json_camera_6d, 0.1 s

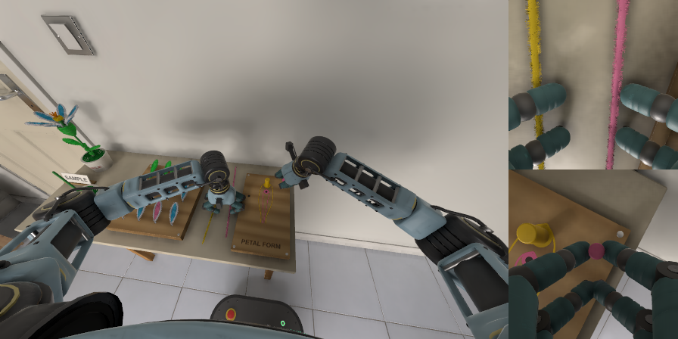R 113 38 600, -14 32 94, 94 -25 22, 5, tips 18 -8 130, 19 13 131, -19 5 130, -19 -5 130. L -99 140 608, 1 66 75, 100 2 -3, 34, tips 19 25 109, 19 -25 109, -19 -25 109, -19 25 110. Base. Head 7 48. Camera 523, 0 -66 -75
{"right": {"position": [0.113, 0.038, 0.600], "rotation": [-0.302, -0.916, 0.265, 0.943, -0.247, 0.222], "gripper": 0.005, "thumb": [0.018, -0.008, 0.130], "index": [0.019, 0.013, 0.131], "middle": [-0.019, 0.005, 0.130], "ring": [-0.019, -0.005, 0.130]}, "left": {"position": [-0.099, 0.140, 0.608], "rotation": [0.033, -0.752, 0.659, 0.999, 0.017, -0.032], "gripper": 0.034, "thumb": [0.019, 0.025, 0.109], "index": [0.019, -0.025, 0.109], "middle": [-0.019, -0.025, 0.109], "ring": [-0.019, 0.025, 0.110]}, "base": [0.000, 0.000, 0.000], "head": [0.125, 0.846]}

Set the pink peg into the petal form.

{"right": {"position": [0.081, 0.041, 0.576], "rotation": [-0.302, -0.916, 0.263, 0.943, -0.247, 0.223], "gripper": 0.000, "thumb": [0.018, 0.015, 0.116], "index": [0.019, -0.023, 0.108], "middle": [-0.019, -0.027, 0.106], "ring": [-0.019, 0.026, 0.106]}, "left": {"position": [-0.098, 0.142, 0.610], "rotation": [0.032, -0.753, 0.657, 0.999, 0.023, -0.023], "gripper": 0.035, "thumb": [0.019, 0.025, 0.109], "index": [0.019, -0.027, 0.110], "middle": [-0.019, -0.027, 0.111], "ring": [-0.019, 0.029, 0.112]}, "base": [0.000, 0.000, 0.000], "head": [0.123, 0.846]}
